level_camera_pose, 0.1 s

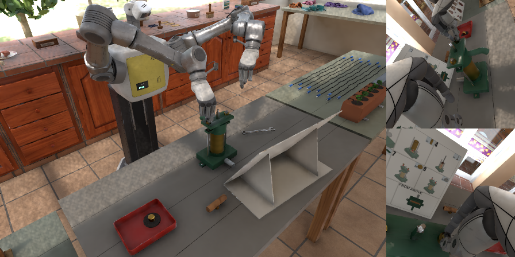R 44 540 848, 1 100 2, 29 1 -96, 1, tips 17 39 134, 18 63 135, 7 48 68, -11 46 60. L 208 499 1066, 0 100 0, 34 0 94, 12, tips 15 -31 134, 16 -70 135, 7 -47 80, -11 -43 71. Base. Camera 765, -2 57 82, 100 3 0
R511635462501600502529501404001t500500500i500500500m500500500r500500500 L552625516500600500534500594012t500500500i500500500m500500500r500500500 B500500500

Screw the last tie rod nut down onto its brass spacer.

R511635462500600500479500402000t501514496i501488496m500499500 L552625517500600500534500594012i500501500m500500499
